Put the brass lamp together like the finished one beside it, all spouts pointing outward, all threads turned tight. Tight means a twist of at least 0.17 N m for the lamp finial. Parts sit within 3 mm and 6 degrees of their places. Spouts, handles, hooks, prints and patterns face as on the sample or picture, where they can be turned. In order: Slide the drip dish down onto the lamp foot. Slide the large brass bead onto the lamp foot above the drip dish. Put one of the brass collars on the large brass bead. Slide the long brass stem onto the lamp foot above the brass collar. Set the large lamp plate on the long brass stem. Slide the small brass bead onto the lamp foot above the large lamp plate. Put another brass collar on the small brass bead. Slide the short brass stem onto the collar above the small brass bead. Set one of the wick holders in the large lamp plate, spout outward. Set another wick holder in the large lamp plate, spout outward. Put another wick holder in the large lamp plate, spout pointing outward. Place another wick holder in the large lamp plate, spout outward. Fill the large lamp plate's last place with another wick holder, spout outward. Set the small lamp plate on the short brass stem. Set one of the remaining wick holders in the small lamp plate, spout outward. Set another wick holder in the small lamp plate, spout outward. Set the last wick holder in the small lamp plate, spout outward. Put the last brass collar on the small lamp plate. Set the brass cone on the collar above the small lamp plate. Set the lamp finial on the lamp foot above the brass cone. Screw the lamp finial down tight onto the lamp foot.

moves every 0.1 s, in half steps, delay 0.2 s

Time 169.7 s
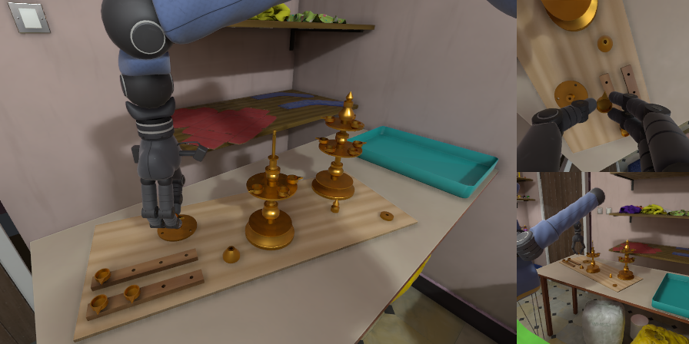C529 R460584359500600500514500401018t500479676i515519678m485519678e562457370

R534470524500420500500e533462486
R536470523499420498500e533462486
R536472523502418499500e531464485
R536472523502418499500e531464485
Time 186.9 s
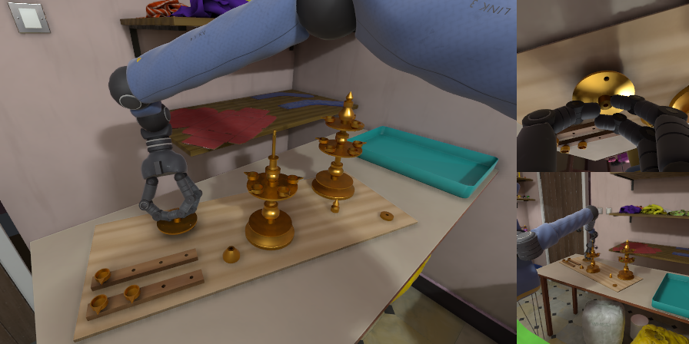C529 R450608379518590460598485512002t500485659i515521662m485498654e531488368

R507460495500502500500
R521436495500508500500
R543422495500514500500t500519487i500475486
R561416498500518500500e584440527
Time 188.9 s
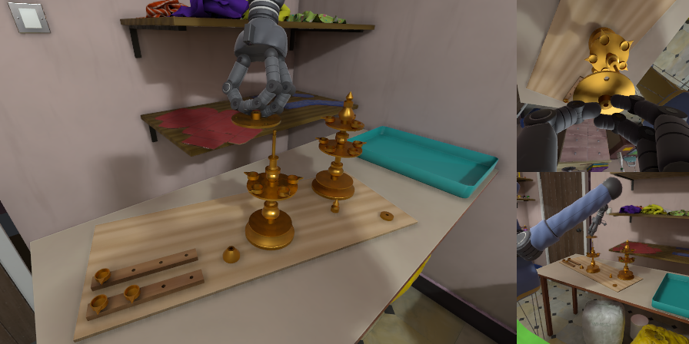C529 R504536378489590458584486447001t500486660i515521662m485497655e622451375

R509512497
hold
hold
Ri500473485m500493496
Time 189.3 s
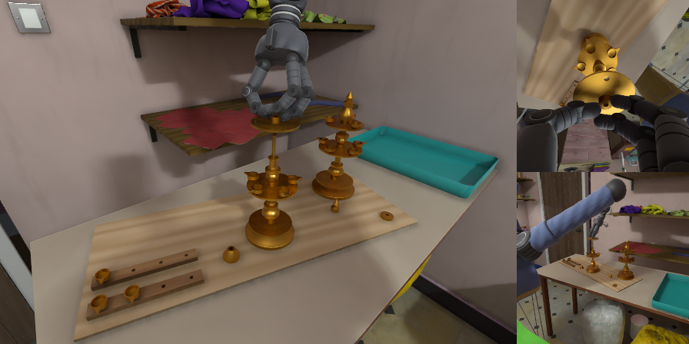C529 R510540378489590458583485446001t500486660i515521662m485497655e626453376

R501500497
R500508500
R500512500
R499510496
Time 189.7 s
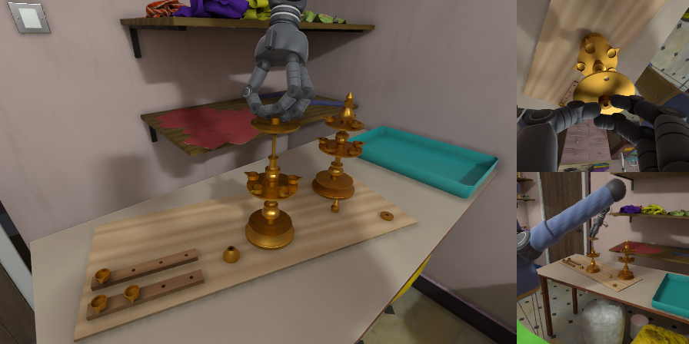C529 R510541378489590458583485446001t500485660i515520663m485497656e626453377

R500506494
R500502494i500473483
R501502496
R499502498
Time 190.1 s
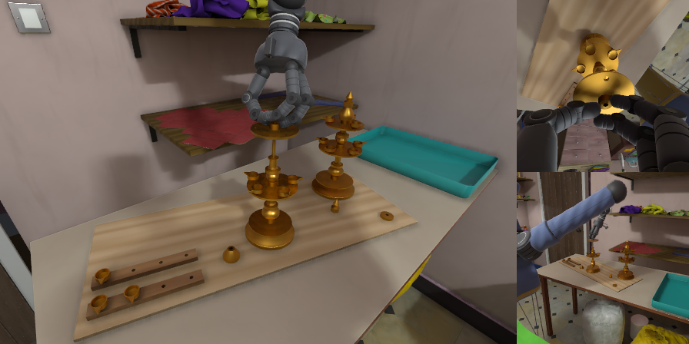C529 R510543378489590458583485447001t500485660i515520663m485497656e626455377

R499500498
hold
hold
R501516496
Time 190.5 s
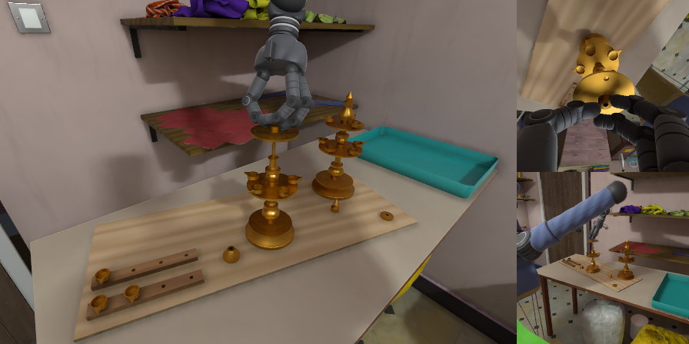C529 R510544378489590458583485447001t500485660i515520663m485497656e626455378

R501536496
R499548498e498526513
R499548498e498524513
R501538496e500524513
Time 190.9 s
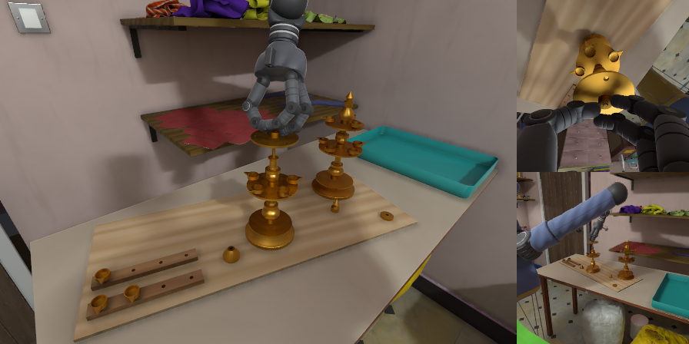C529 R510550378489590458583485447001t500485660i515520663m485497656e626459380

R501524496e500520511
R499510498e499510504
hold
hold
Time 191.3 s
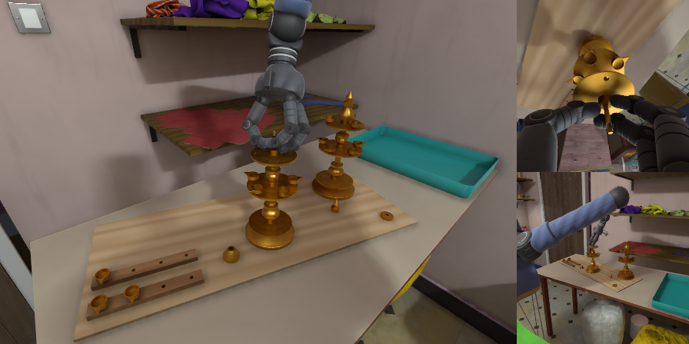C529 R510558378489590458583485447001t500485660i515520663m485497656e626462382

R499496496
R499498496t500515491i500479488m500495496
Rt500505498i500492497m500498499
Rt500499500i500501500m500501500
Rt500498500i500502500m500502500
Rt500496500i500504500m500504500
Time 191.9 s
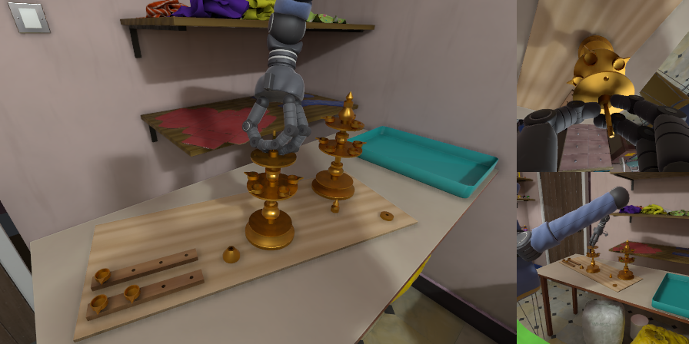C529 R510558378489590458583485447001t500485660i515520663m485497656e626462381

Rt500495500i500505500m500505500
Rt500490499i500510498m500520502
Rm500520503
Ri500504498m500519503
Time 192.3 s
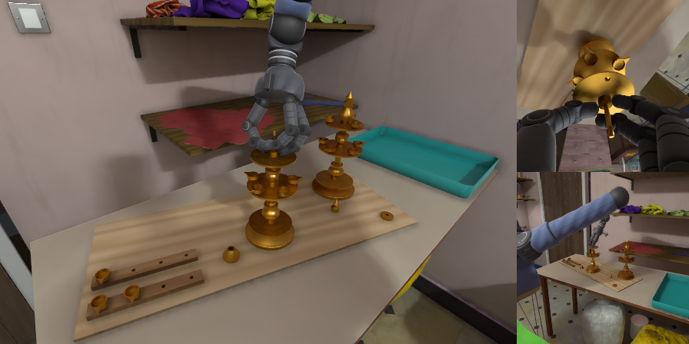C529 R510559378489590458583485447010t500480660i515524663m485502656e626462381

Ri500498499m500511502
Rt500500499i500494499
hold
hold
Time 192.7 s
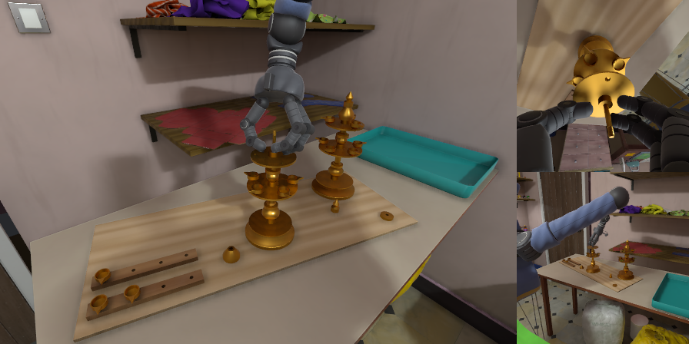C529 R510559378489590458583485447030t500473659i515529661m485523660e626462382

Rm500501500
hold
hold
R506480504
R509462514
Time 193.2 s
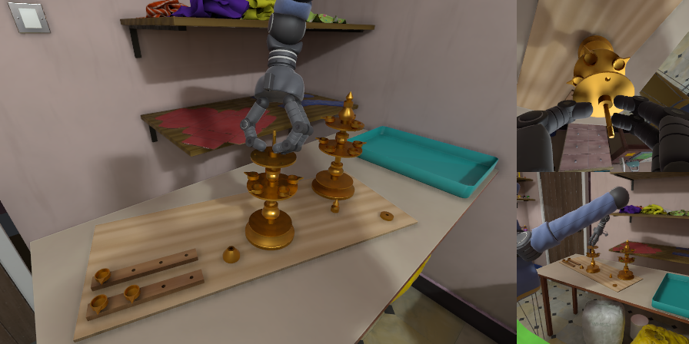C529 R510559378489590458583485447029t500474658i515525660m485524660e626462382

R512456515
R510460511
R505476507
R500490500
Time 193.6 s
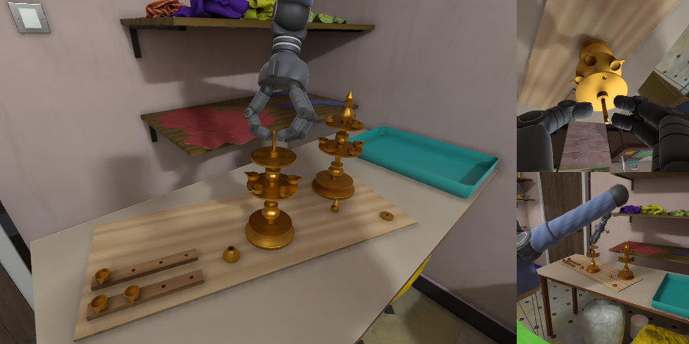C529 R512551381489590458583485446029t500474658i515525660m485525660e628459379

hold
hold
Rt500498503i500502503m500503503
Rt500485513i500516513m500516513
Rt500461521i500540520m500540520
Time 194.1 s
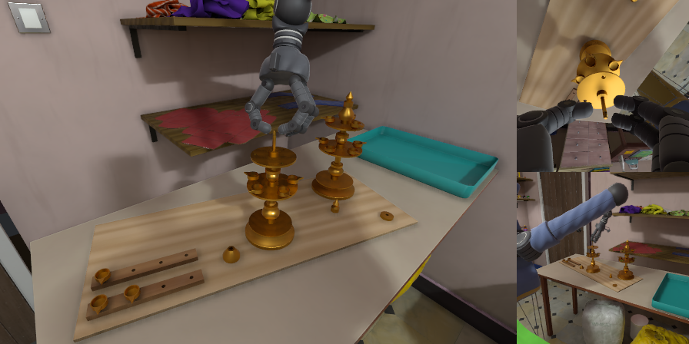C529 R513550381489590458583485447029t500474658i515525660m485525660e627458379

Rt500447516i500550515m500551516
Rt500455506i500544506m500544506
Rt500474498i500525499
R499496498t500486497i500515497m500515497
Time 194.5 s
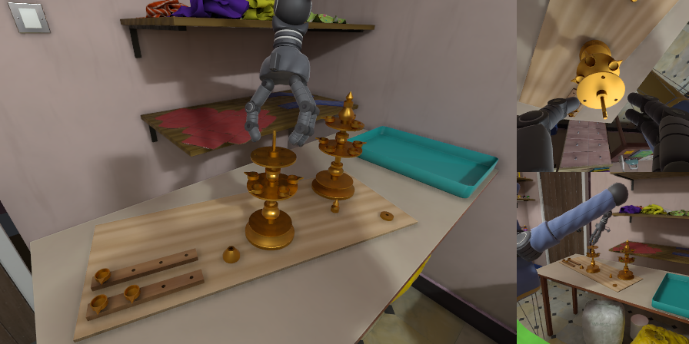C529 R513550381489590458583485447131t500422680i515575681m485576681e627458379

hold
hold
hold
R499490498t500508500i500491500m500492500
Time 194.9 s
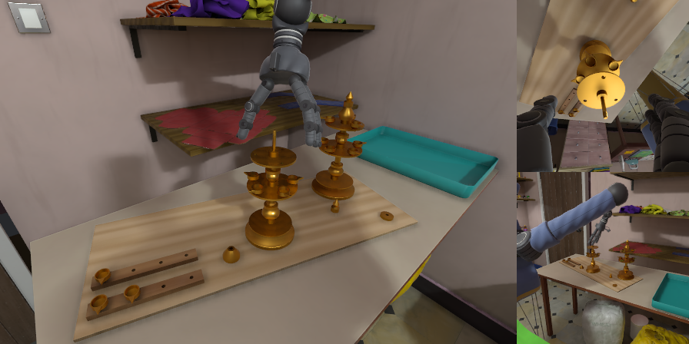C529 R513550382489590458583485447152t500409677i515589678m485589678e627458379

R495482498t500512500i500488500m500488500
R485490488502504499500t500511500i500488500m500489500
R475504477502510499500t500509499i500489499m500490499
R468514469502518499500t500507500i500489500m500489500e505522513
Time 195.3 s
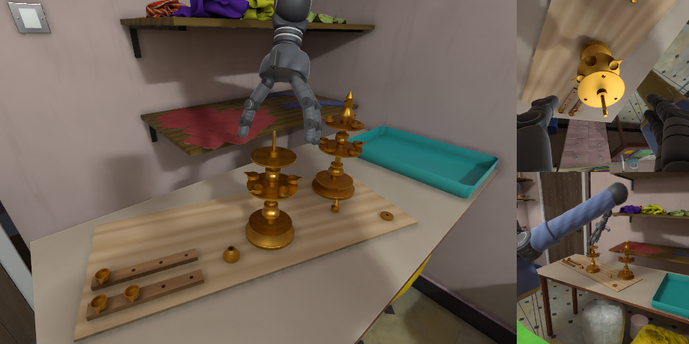C529 R512548382489590458583485446140t500418677i515580678m485580679e626457379

R467518467504524501500t500506500i500488500m500489500
R466520463506528500500t500506500i500488500m500488500
R466524463506532498500t500507500i500488500m500489500
R464522464506534498500t500508499i500488500m500489500
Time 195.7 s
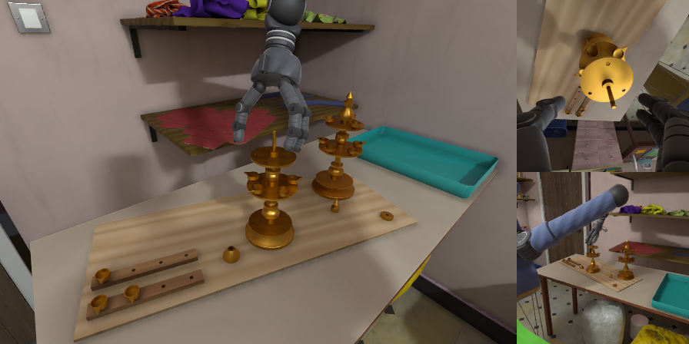C529 R505552376484591463574486434118t500427677i515566678m485568678e627462381

R464522464506534498500t500508499i500488500m500488500
R464520464508536497500t500509500i500488500m500488500
R462520465507538495500t500509500i500488500m500488500e479508505
R462516465505538496500t500510500i500488500m500488500e469502503
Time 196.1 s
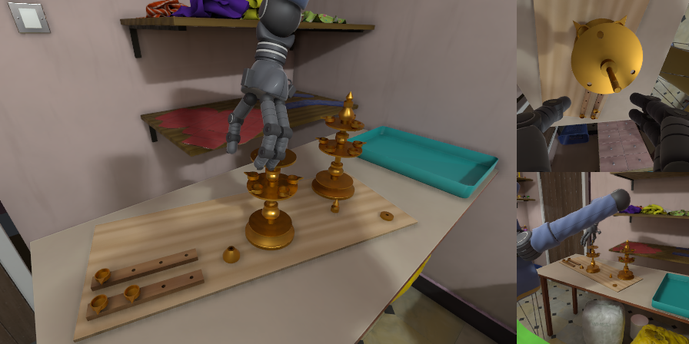C529 R497557369478593472554488417094t500436676i515552678m485554678e625467384

R462518465504538494500t500509500i500488500m500488500
R463520467504540494500t500509500i500488500m500488500
R463522467504540494500t500512500i500488500m500488500
R464520470504538494500t500512500i500489500m500488500
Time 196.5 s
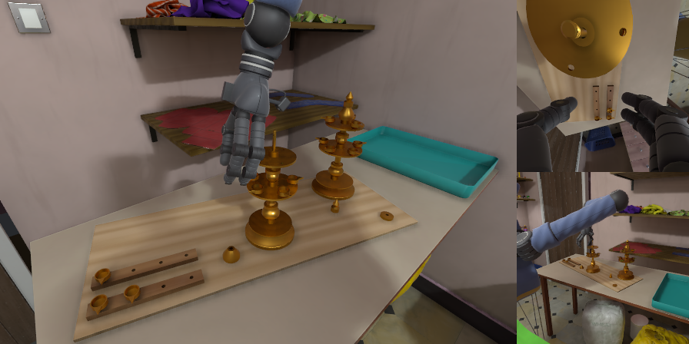C529 R488562362476596483527489404069t500447677i515538678m485540678e616466384

R465522468504538492500t500512500i500495500m500494500e440496498
R465524468504540492500t500512500i500496500m500494500e437496495
R466524470504540492500t500512500e435500496
R467526472502540493500t500502499i500497499m500497499e432504494
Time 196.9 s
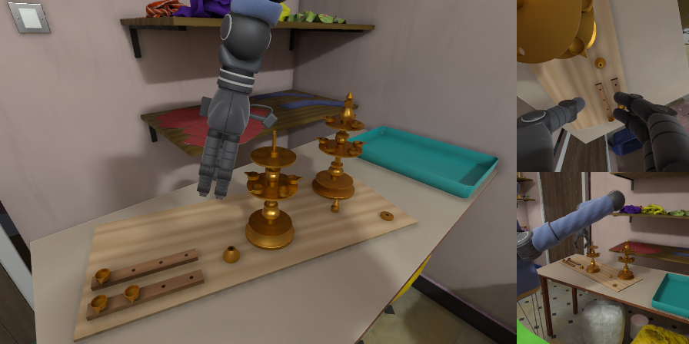C529 R480567356478597492497492400044t500461677i515527678m485528678e602465384

R467526472502540493500t500511497i500490497m500490497
R467528472501540491500t500502500i500499500m500499500
R466526470499538492500t500511497i500494498m500493498
R463528468499538492500t500499502i500505502m500505502
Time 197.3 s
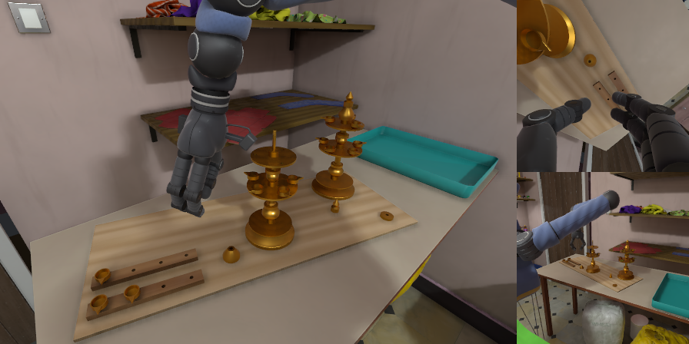C529 R473574351483598500466494406027t500472675i515521677m485521677e586466382

R464528470499540492500t500500501i500504501m500504501e424510484
R463528468499540492500
R463526468497538492500
R463526468497534492500
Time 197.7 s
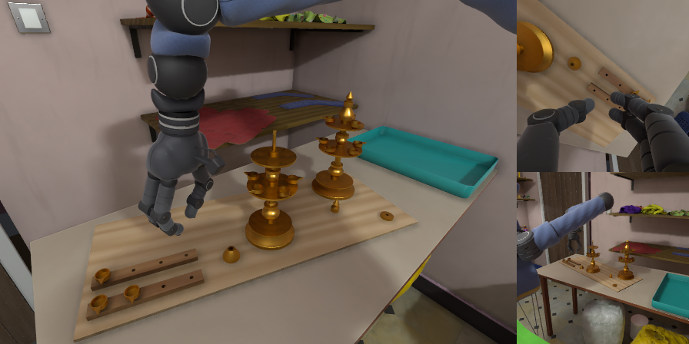C529 R464581344491600503436497423028t500474676i515524678m485524678e569468379

R464524470498534494500e436504476
R463524468498534494500e440488468
R463522467496530495500e444500473
R463524468497528497500
